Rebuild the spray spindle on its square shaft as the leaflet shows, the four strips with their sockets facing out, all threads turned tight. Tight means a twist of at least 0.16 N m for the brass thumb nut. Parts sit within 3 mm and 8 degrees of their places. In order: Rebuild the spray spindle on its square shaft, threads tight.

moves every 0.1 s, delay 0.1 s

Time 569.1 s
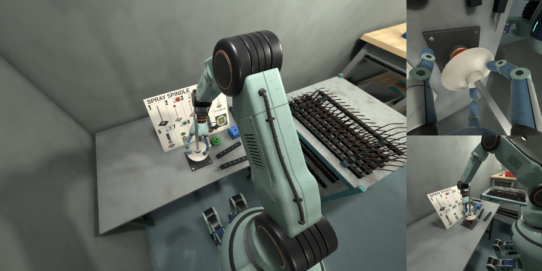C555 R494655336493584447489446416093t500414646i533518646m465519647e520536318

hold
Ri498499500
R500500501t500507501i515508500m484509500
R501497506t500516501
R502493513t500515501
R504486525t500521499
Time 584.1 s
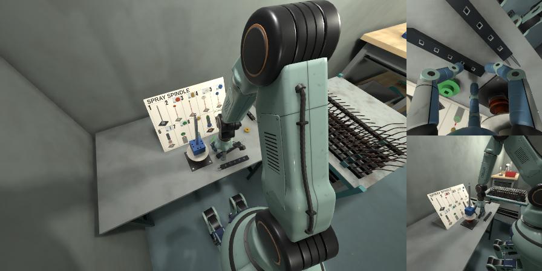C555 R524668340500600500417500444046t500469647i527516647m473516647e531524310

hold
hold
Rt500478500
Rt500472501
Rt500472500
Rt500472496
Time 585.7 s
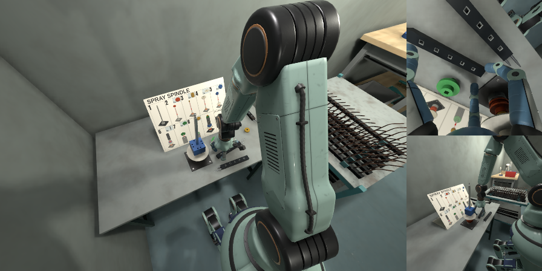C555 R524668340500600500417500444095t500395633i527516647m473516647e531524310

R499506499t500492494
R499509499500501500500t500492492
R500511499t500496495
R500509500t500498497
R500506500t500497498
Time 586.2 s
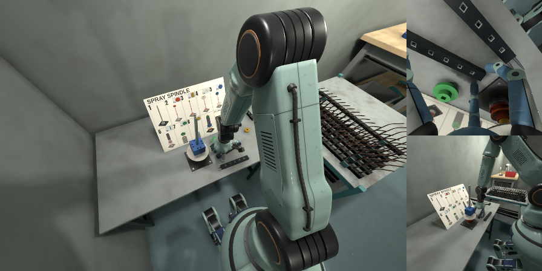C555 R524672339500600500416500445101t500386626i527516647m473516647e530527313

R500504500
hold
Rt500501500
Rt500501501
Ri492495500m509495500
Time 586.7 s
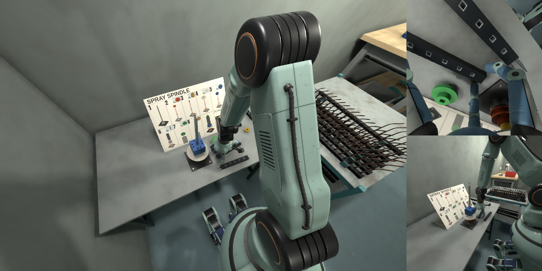C555 R524673339500600500416500445102t500385625i527516647m473516647e529528314

Rt500496497i492495502m508495502
Ri492495502m508495502
Rt500500499i491495501m509495501
Rt500501500i489493498m511493498
Rt500503502i488493497m512493497
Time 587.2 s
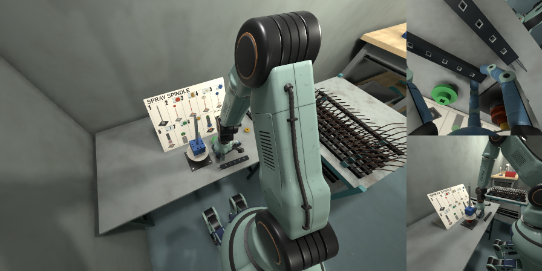C555 R524673339500600500416500445087t500385625i518510649m483510649e529528314

Ri486493495m515493495
Rt500495495i486496495m514496495
Rt500494495i486498495
Rm513498495
Rt500495495
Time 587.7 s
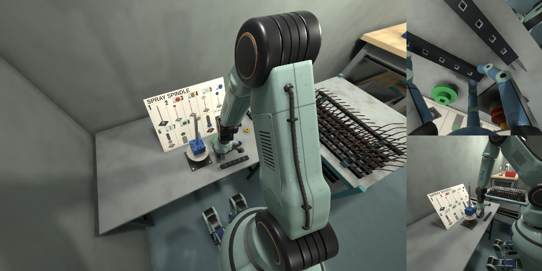C555 R524673339500600500416500445083t500387626i517505649m484505649e529528314

hold
hold
R500492500
R501482501499500501500
R505467503498500502500
R509454506498500503500
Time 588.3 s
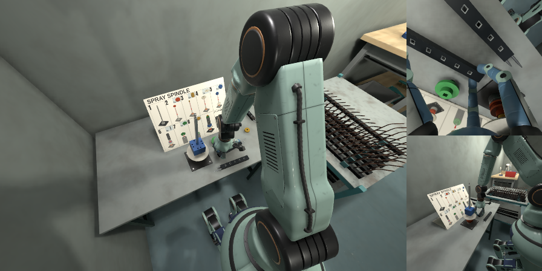C555 R525668340499600499416499445084t500384624i517505649m484505650e531525311

R515446510497500504500
R522443514496500504500
R530445519496500505500
R535450523496500505500
R539455526497500504500
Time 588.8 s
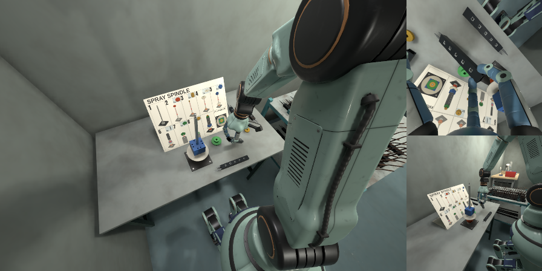C555 R536638347490599494417488446084t500384624i517506649m484505650e541512294

R542459528497500503500
R546463530
R545465530498500501500
R530461529498501501500
R510455526499502501500
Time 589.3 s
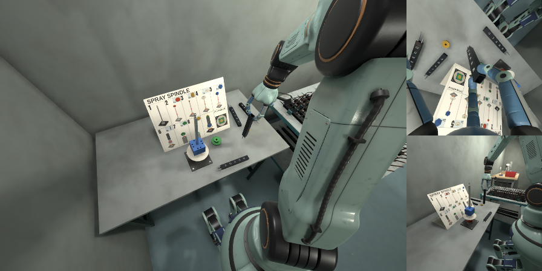C555 R558616362485598490418482447084t500384624i516506649m484505649e549512295

R486453514498502502500
R466453502498503503500
R454460491498504504500
R449466483498505504500
R447473475497505504500
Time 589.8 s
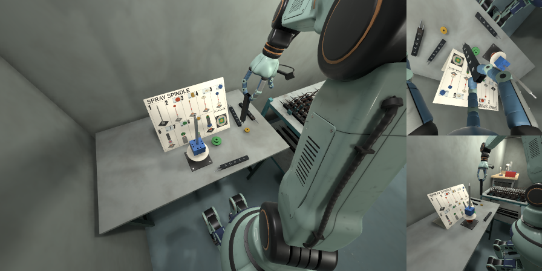C555 R544592365479597488416476452084t500384623i516506649m484505649e547510291

R447479470497505504500
R449486467498505504500
R451492466499504504500
R457499470499503503500
R466503477
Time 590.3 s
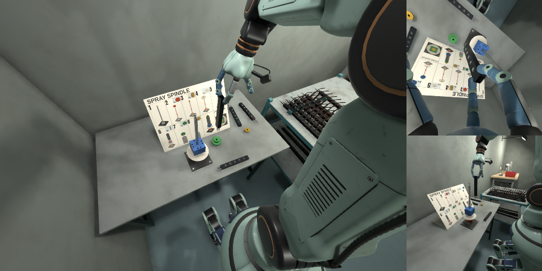C555 R517583348473595488413470460084t500384623i516506649m483505649e543504274

R477505485499501501500
R486504492
R494503497
hold
hold
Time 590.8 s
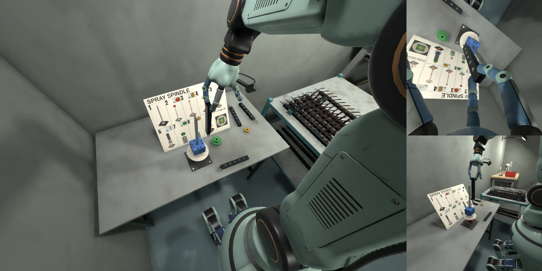C555 R508585342472595487413469462084t500384623i516505649m483505649e543503269

hold
R499501499
R498501499
R496502498
R494503497501500500500
R492503496501499501500
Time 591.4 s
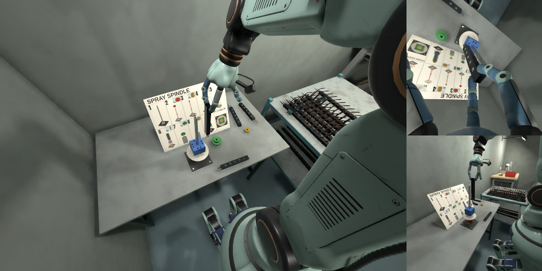C555 R507586341472595487413469462084t500384623i516505649m483505649e543503269

R491503495
R491504496
R492504496501500501500
R493504497
R496503498
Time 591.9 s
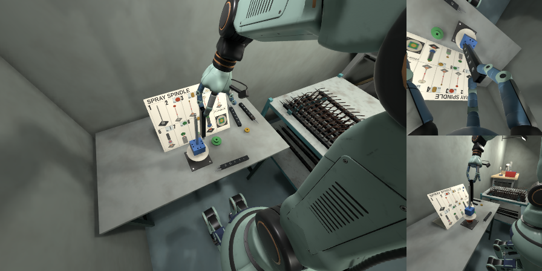C555 R502588339471595488414468460085t500384623i516505649m483505649e543503267

R498502499500499500500
hold
R500500500
hold
hold
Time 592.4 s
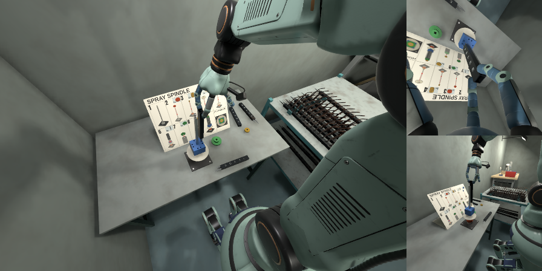C555 R501589338471595488414468459085t500383623i516505649m483505649e543503268

hold
R500501500
hold
R499501500
R499502500
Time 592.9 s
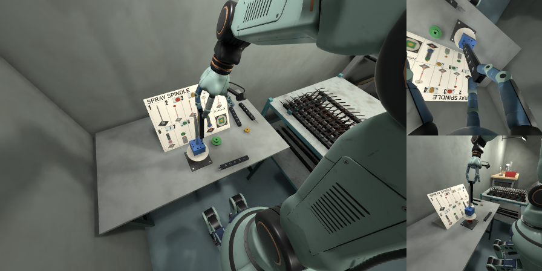C555 R501589338471595488414468459085t500383623i516505649m483505649e543503268

R500504500
R500505500
R500505500
R500506500
R500506500
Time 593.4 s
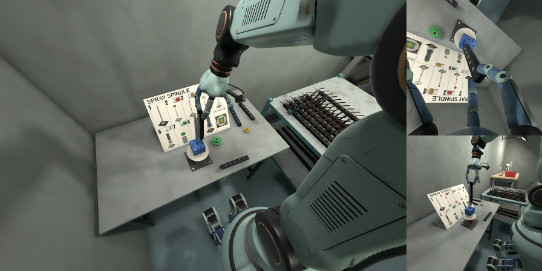C555 R501591339471595488414468459085t500383623i516505649m483505649e543503268

R500505500
R500505500
R500505500
R500505500
R500506500
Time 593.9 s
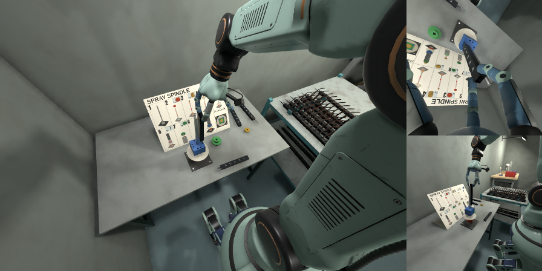C555 R501594339471595488414468460085t500383623i516505649m483505649e542503270

R501506500
R501505500
R500505500
R500505500
R500505500
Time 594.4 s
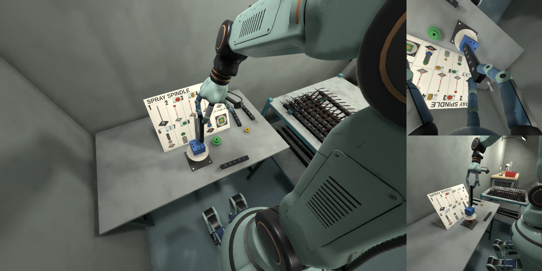C555 R501598339471595488414468460085t500383623i516505649m483505649e542503271

R500506500
R500506500
R500505500
R500505500
R500506500
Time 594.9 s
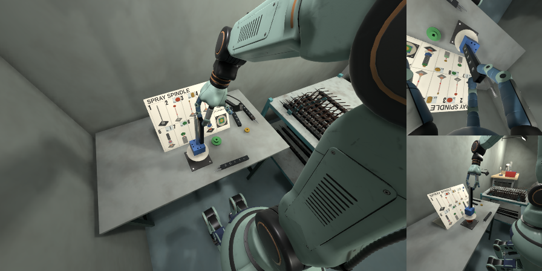C555 R501601339471595488414468460085t500383622i516505649m483505649e542504272

R500499500
hold
hold
hold
hold
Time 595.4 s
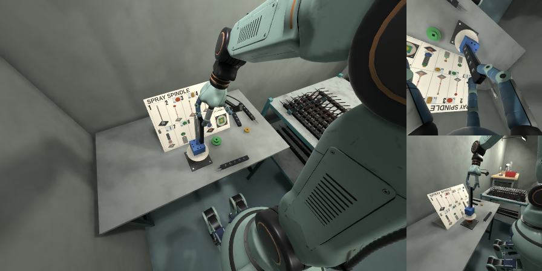C555 R501601339471595488414468460085t500383622i516506649m484505649e542504272

hold
R501500500t500519516i506504500m494504500
Rt500530522i510506500m490506500
Rt500529519
Rt500532514m493504499
Rt500533510i500502499m500502499
Rt500529506i497501498m503501498
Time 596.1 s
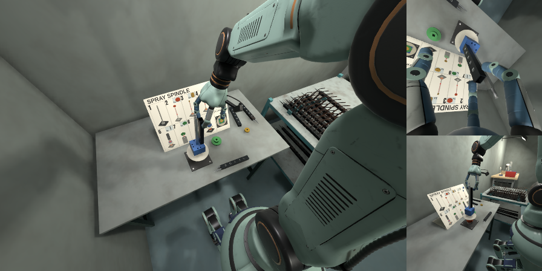C555 R501601339471595488414468460076t500417646i525511649m475510649e542504272

Rt500522502m504501499
Rt500515499m503501499
Rt500513497i499500499
Rt500511496
Rt500510496
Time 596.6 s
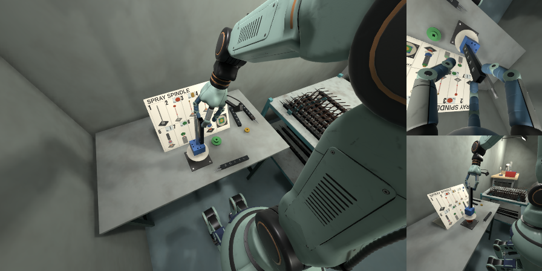C555 R501601339471595488414468460048t500454651i522512647m478512647e542504272

hold
Rt500508499i506504500m494503500
R504496502
R510490504
R519483508500502499500
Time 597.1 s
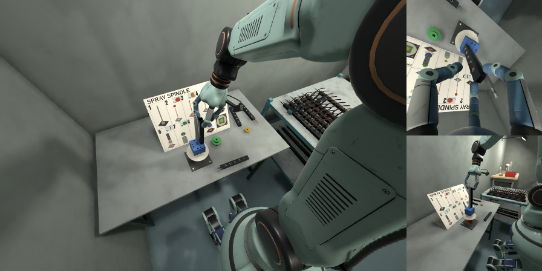C555 R502600339471595488414468460044t500468647i525514647m475514647e542504272

R526480512500505498500
R531487513501512496500
R533499513502521493500
R534513511502530489500
R533523508501536487500
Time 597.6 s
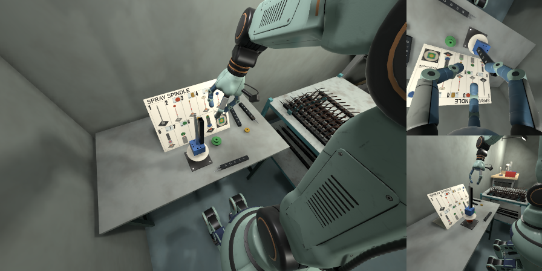C555 R516594345475597494406474476046t500469647i527516647m473515647e543503269

R529528505500539486500
R526530503498540485500
R522530501495539486500
R521530500494540488500
R520529499493540489500
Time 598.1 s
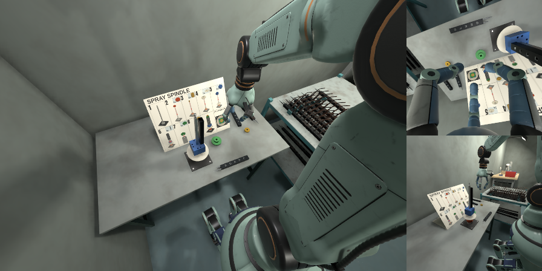C555 R533609348499600500411499546046t500469647i527516647m473515647e542504273

R519529497491540491500
R518529496490540493500
R518529494490540495500
R518530492490541497500
R518530492490541498500
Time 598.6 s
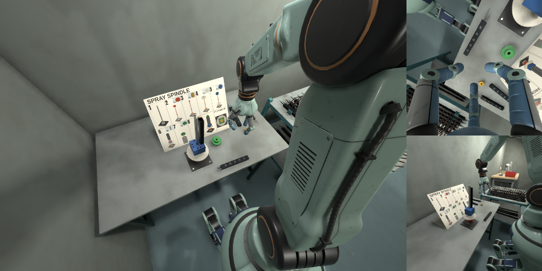C555 R543625346507597478469523592046t500469647i527516647m473515647e542510291

R517531490491541500500
R516532489493541501500
R516534487496541501500
R515537486499541501500
R513540486500540500500
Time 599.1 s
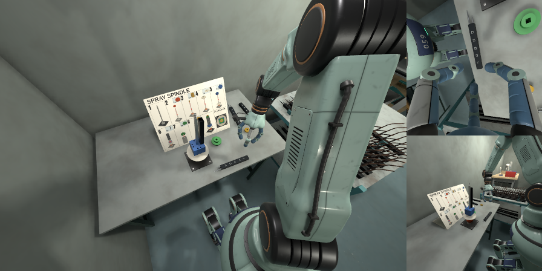C555 R552642340483593467542537583046t500469647i527516647m473515647e549519306

R511540487501537500500
R508538489501531500500
R505534492501524500500
R502524496501516499500
R501514499500508499500
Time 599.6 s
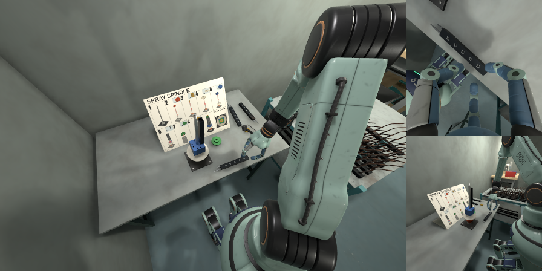C555 R556663335466592483583538541046t500469647i527516647m473515647e559527315

R500506499500503500500
R500502500
hold
hold
hold
R499503501
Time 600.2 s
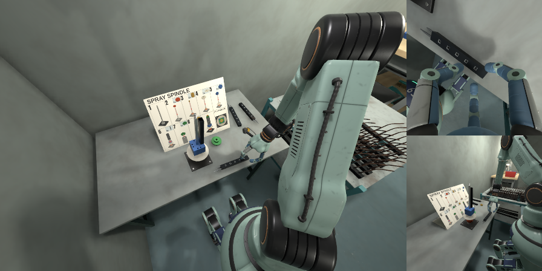C555 R557667334465593486586538534046t500469647i527516647m473515647e561529317

R499507502500501500500
R499509502
R499510501
R499509500
R500507499
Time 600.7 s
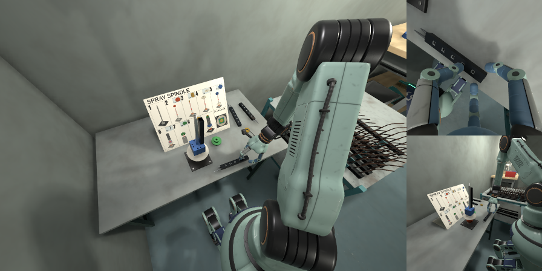C555 R556671335465593486586538534046t500469647i527516647m473515647e561532320

hold
R500501500
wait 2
Ri491495500m509495500
Ri492495502m508496502
Ri492495502m508496502
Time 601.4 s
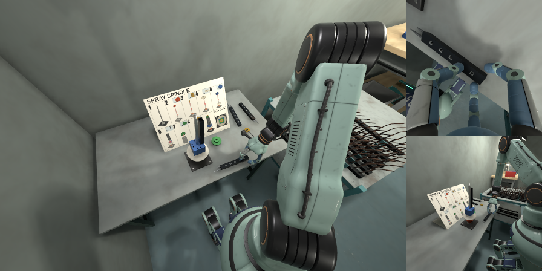C555 R556673335465593486586538534041t500469647i524514647m476513648e562533321

Ri491495501m510495500
Ri489494498m512493498
Ri489494498m512494497
Ri485493495m515493495
Ri485496495m514495495
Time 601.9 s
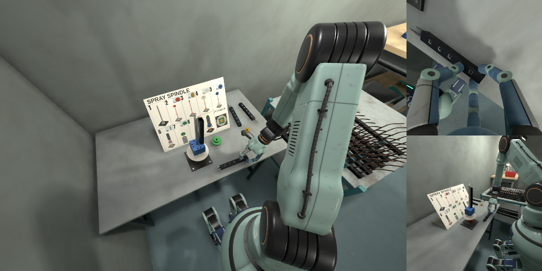C555 R556673335465593486586538534029t500469647i517507650m484507650e562533321

Rm514497495
Ri486499495
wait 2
R500492500501500499500
R499483500502500497500
R497469499502500494500
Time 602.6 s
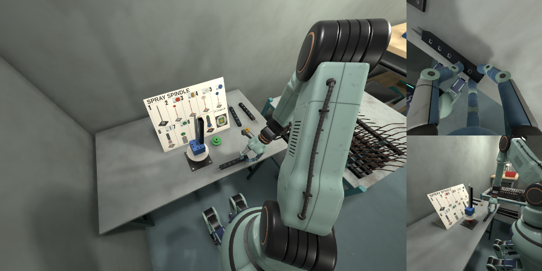C555 R556670335466593487587536534028t500469647i516505650m483505650e561532320

R494456498503500491500
R489450496505500487500
R484449495506500485500
R480452494506500485500
R478455493505500485500
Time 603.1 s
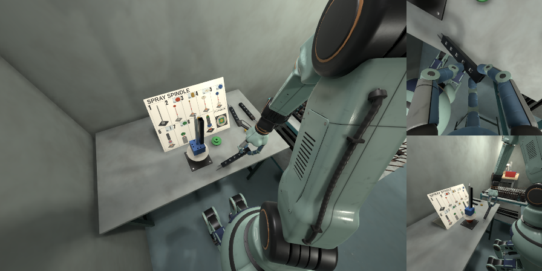C555 R551646333488599496592513536028t500469647i516506650m483505650e548512295

R473457491505501485500
R469458489505501486500
R464459487504500489500
R461459486503499491500
R464455490502495494500
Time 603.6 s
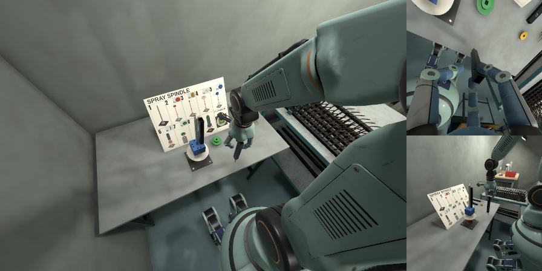C555 R535622327513599506592485536028t500469647i516506650m483505650e544502264

R469452494500489497500
R477452497499478498500
R484456500500469498500
R487460501500466498500
R488464501501466497500
